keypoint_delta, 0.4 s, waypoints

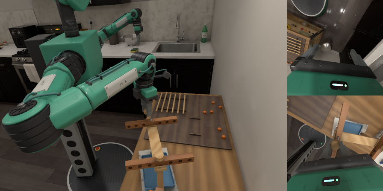R -18 416 582, 0 100 0, 46 0 -89, 29. L -67 334 1458, 0 100 0, -1 0 100, 110. Base. Camera 1504, -4 51 86, 100 8 0

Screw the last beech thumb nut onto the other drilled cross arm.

R508505495514500474487500525 L500500500 B500500500
